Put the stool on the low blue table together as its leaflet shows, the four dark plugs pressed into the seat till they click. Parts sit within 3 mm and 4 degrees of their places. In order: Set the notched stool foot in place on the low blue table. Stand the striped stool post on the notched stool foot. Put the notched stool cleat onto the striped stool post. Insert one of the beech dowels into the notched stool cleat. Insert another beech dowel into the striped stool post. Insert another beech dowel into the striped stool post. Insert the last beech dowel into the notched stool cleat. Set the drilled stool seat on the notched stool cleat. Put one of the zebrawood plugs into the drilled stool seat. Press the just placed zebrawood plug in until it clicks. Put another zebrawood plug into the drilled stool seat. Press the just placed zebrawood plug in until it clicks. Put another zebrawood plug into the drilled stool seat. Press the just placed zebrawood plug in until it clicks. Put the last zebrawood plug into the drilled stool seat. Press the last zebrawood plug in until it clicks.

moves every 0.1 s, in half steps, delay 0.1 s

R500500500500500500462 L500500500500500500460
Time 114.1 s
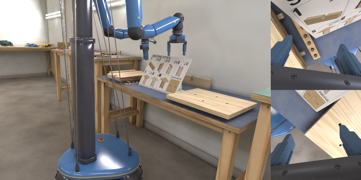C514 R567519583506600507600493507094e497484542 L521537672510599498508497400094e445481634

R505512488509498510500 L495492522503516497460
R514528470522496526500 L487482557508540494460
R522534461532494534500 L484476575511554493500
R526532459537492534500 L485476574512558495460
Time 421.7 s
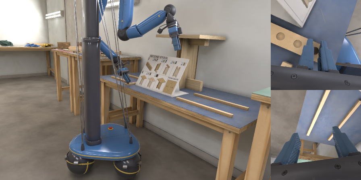C514 R562508549528595487534503594067e478486584 L486585658552575460441499420014e405480669

L500496500
L500482500
L498464499
L494452504
L492442507
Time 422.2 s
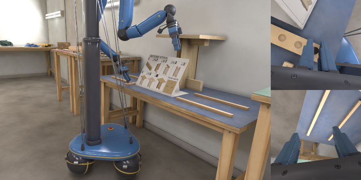C514 R562508549528595487534503594067e478486584 L486579658552576460440499420014e400477667

L505428509499506497500
L522416509499516493500
L544410510500520491500
L560406514501522489500
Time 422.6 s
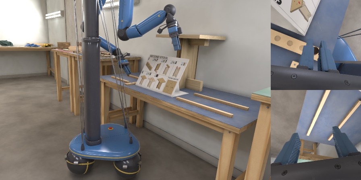C514 R562508549528595487534503594067e478486584 L488563660552574456435501424014e397475660

L565406523501522489500
L564408529503520490500
L562408533504516491500
L560410536504512491500
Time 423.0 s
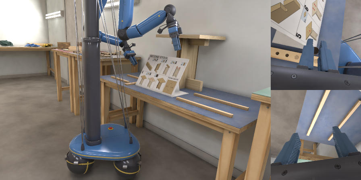C514 R562508549528595487534503594067e478486584 L502542666550571450424508435014e405479660

L560412541506508492500
L561414543505506494500
L563414544504504496500
L562414546506502496500
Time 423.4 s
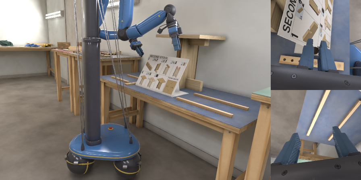C514 R562508549528595487534503594067e478486584 L515522675551571450421514440014e418484666

L562416546506498496500
L564416547504496496500
L566416543504494497500
L567416540502494496500
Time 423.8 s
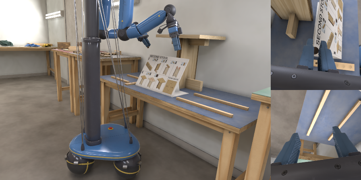C514 R562508549528595487534503594067e478486584 L529503686553571454423519439014e435486675

L569416536501492498500
L573416534499490497500
L576416526498488499500
L580418519496488500500
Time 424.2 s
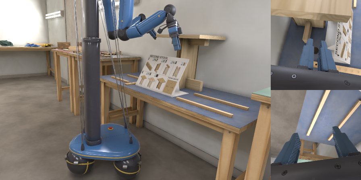C514 R562508549528595487534503594067e478486584 L545485694557571458427520434014e455484686

L582424509493486501500
L587430500491486505500
L593442483489486508500
L596460469489486513500
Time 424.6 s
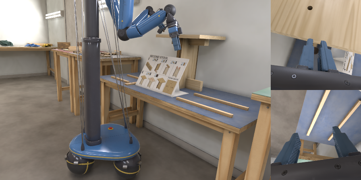C514 R562508549528595487534503594067e478486584 L564468695559570460434514426014e476476693

L590494453489486517500
L577524442492488521500
L552538452496492513500
L529540472499496506500
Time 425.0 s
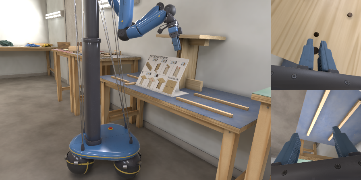C514 R562508549528595487534503594067e478486584 L583468684553575460440500420014e489470690

L512536488
L502528496
L497516501
hold
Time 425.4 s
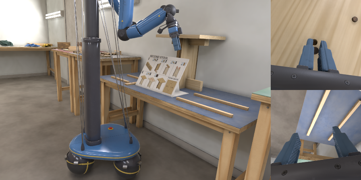C514 R562508549528595487534503594067e478486584 L586476682552576460441498419014e488471689

hold
hold
L501500498
L504500496
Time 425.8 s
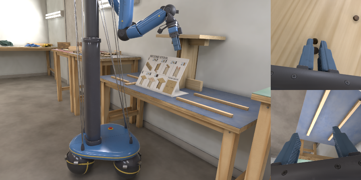C514 R562508549528595487534503594067e478486584 L586476682552576461441499419014e488471689

L507500495
L509500495501500498500
L510500494
L509500491
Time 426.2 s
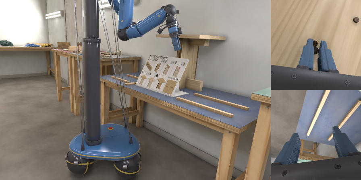C514 R562508549528595487534503594067e478486584 L588476681553575461441499419014e489470689

L508500493
L510500494
L510500494501500498500
L507500495
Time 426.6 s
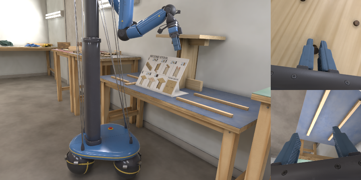C514 R562508549528595487534503594067e478486584 L590476679553575461441499419014e490469688

L506502496
L504506497
L501510498
L501512498
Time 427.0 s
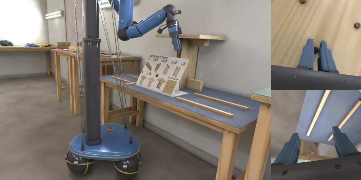C514 R562508549528595487534503594067e478486584 L591477678553575461441500419014e490469687

L500510500
L500510500
L500510500
L500510500
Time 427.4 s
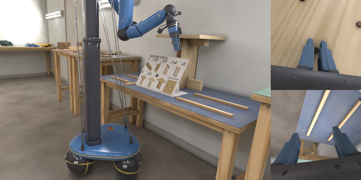C514 R562508549528595487534503594067e478486584 L591479678553575461441500419014e489470687

hold
hold
L500508500499500502514
L500504500
L500502500
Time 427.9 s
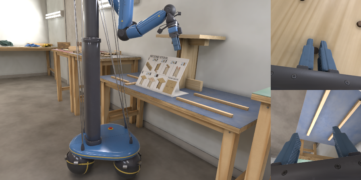C514 R562508549528595487534503594067e478486584 L591479678554575461441500419014e489470687

L500498500
L500492500
L500486500
L500486500
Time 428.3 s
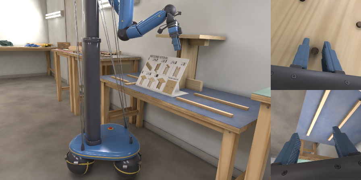C514 R562508549528595487534503594067e478486584 L591478678553575461441500419028e490469688

hold
hold
L500498500500500500472
hold
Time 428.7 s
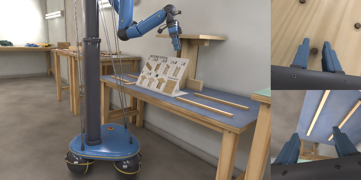C514 R562508549528595487534503594067e478486584 L591477678553575461441500419028e490469688

hold
L498500499
hold
hold
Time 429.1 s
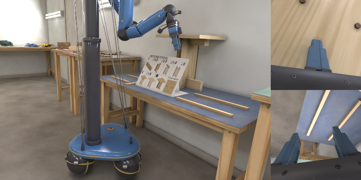C514 R562508549528595487534503594067e478486584 L591477678553575461441500419000e490469688

hold
L500504500
L500508500
L500510500
L500510500
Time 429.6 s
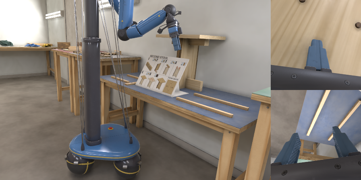C514 R562508549528595487534503594067e478486584 L591478678553575461441500419000e490469687

L500516500
L500520500
L500522500
L500524500
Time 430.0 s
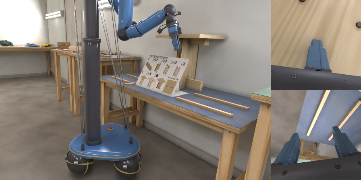C514 R562508549528595487534503594067e478486584 L591479678554574461441500419000e489470687

L500528500501500503500
L500530500
L501528498
L501534498
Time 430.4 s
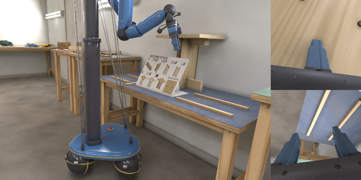C514 R562508549528595487534503594067e478486584 L591480678555574461441501419000e488470687

L501538498
L501542498
L506504501499500502500
L506504496500500504500
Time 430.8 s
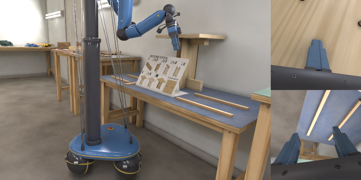C514 R561508549528595487534503594067e478486584 L590480679556573461441502419000e488471688

hold
hold
hold
hold
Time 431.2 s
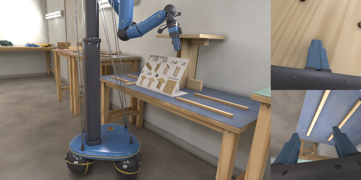C514 R562508549528595487534503594067e478486584 L592480678555574461441501419000e488470687

L498504499500502504534
L496500500
L491478505501500503500
L483458512
